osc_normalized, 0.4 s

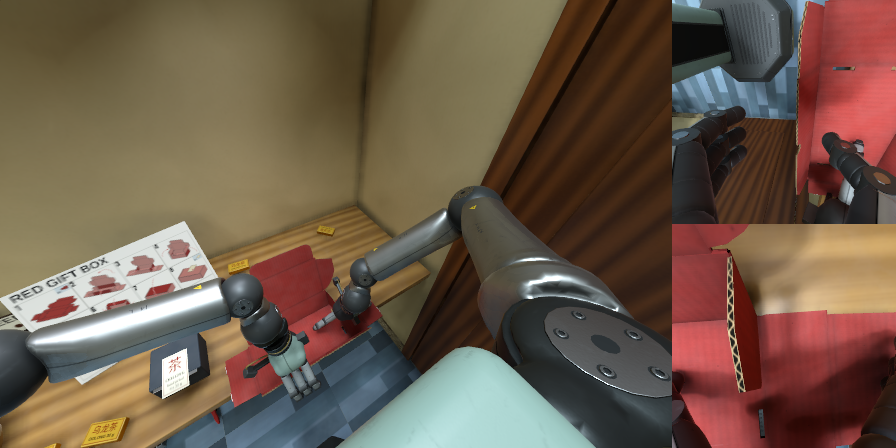R 462 -273 783, 35 -5 -94, -1 -100 5, 126, tips 0 -102 125, 23 102 129, 0 102 129, -23 101 129. L 341 -77 885, -17 -19 -97, 98 -13 -15, 78, tips 0 49 145, 23 -47 147, 0 -47 147, -23 -47 147. Base. Camera 124 -45 1547, 64 -39 -66, -52 -86 0

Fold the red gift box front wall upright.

[0.000, 0.002, -0.003, 0.000, 0.000, 0.000, -1.00, 0.000, 0.000, 0.000, 0.000, 0.000, 0.000, 0.000, 0.000, 0.000, 0.000, 0.007, 0.001, 0.133, -0.005, -0.245, 0.001, 0.225, 0.065, -0.24, 0.000, 0.000, 0.000, 0.000, 0.000, 0.000, 0.000, 0.000, 0.000, 0.000, 0.000, 0.000, 0.000, 0.000, 0.000]
